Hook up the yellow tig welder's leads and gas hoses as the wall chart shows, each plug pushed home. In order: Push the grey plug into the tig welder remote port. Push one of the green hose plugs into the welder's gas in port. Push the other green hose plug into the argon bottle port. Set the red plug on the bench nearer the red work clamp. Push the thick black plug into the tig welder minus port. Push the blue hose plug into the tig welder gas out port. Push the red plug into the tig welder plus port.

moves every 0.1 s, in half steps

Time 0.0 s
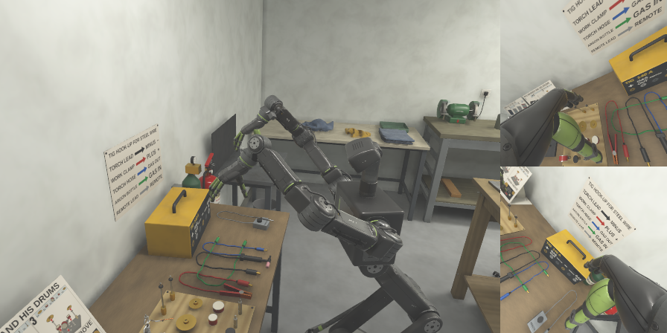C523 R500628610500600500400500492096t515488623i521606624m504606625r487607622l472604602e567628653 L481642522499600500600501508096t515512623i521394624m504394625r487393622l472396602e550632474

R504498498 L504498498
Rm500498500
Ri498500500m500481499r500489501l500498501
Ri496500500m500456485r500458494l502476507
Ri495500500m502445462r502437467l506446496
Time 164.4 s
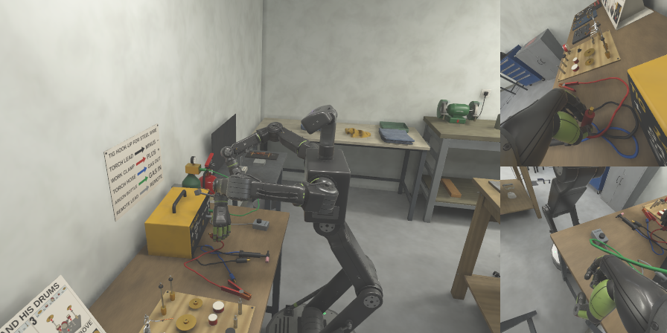C523 R493709678523591535536525410015t517526607i517569608m506543574r490540566l479539560e536636703 L462713561489599501490498599014t516467624i521437626m504440625r487444622l473442609e491635522

L471550505490542498500
L474542502497530499500t500488496m500501499
L487524500500516500500t500490497i500510497
L497506499
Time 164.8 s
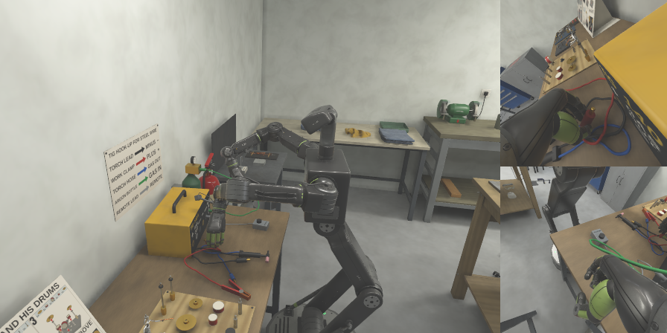C523 R493709677523591535536525410015t517526607i517569608m506543574r490540566l479539560e536636703 L457721562490600500509501600014t515467624i521437626m504439625r487444622l473442609e490640526

L502500499
L502498499501500502500
L504494498
L509474496
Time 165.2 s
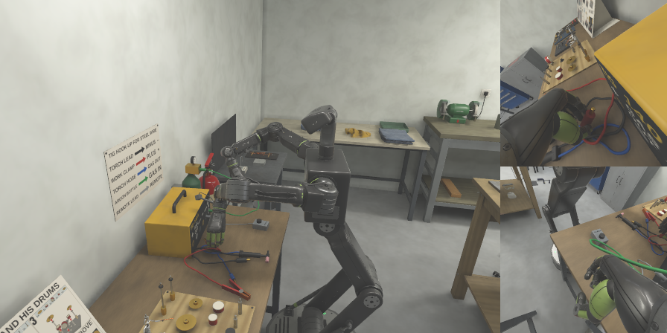C523 R493709678523591535536525410015t517526607i517569608m506543574r490540566l479539560e536636703 L458720562489599500509501600014t515467624i522437626m504438625r487444622l473442609e490640526

L517454494503498501500
L522434489507490501500
L523428484514478502500
L516446479524462504500
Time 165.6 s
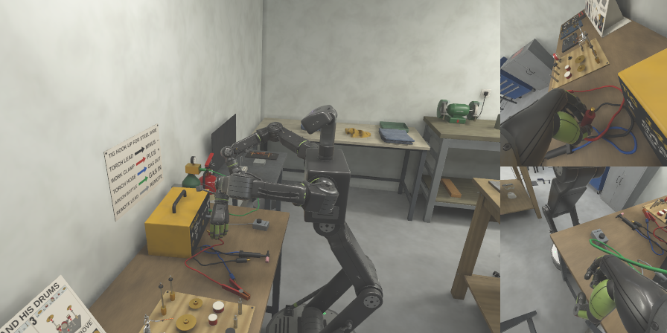C523 R493709678523591535536525410015t517526607i517569608m506543574r490540566l479539560e536636703 L462707560487599506497493600014t515467624i522437626m504438625r487444622l473442609e492632519

L507472474531450505500t501488497i499511497
L500488473534444506500t502487496i499512496m501503499
L500494473533442508500t501490497i499510497m501502500
L503496474530442512500t501489497
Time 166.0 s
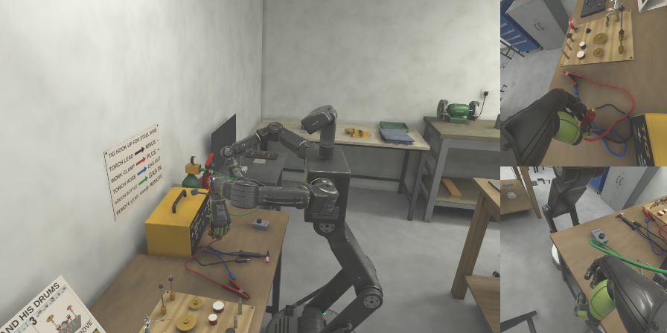C523 R493709677523591535536525410015t517526607i517569608m506543574r490540566l479539560e536636703 L461705555475594523459468586015t515467624i521437626m504439625r487444622l473442609e496633505

L504496476528442515500i499510497e523504442
L505496478524440517500t501490497e524500448
L505496478521438516500
L503498479517438516500
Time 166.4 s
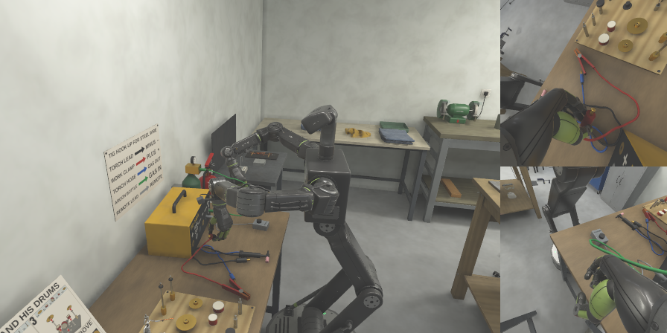C523 R493709677523591535536525410015t517526607i517569608m506543574r490540566l479539560e536636703 L461704551453586523432449553015t515468624i521437626m504439625r487444622l473442609e501634494

L503500479512436516500t502489497
L501500479507436514500
L501500479505434511500
L500502482503434505500
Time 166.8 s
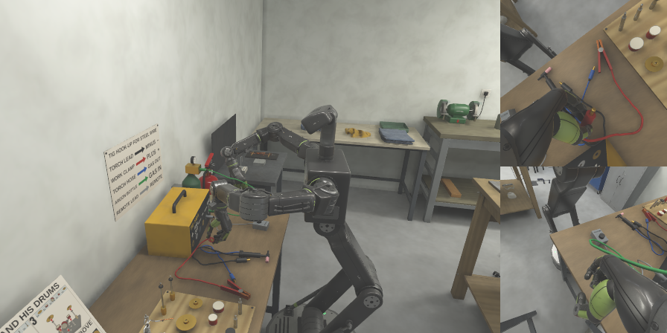C523 R493709677523591535536525410015t517526607i517569608m506543574r490540566l479539560e536636703 L460704546440580501421440513015t516468624i521437626m504439625r487444622l473442609e503635489

L498504483503434501500
L497504481502434495500e494500510
L497504479502434490500
L495504480505434487500
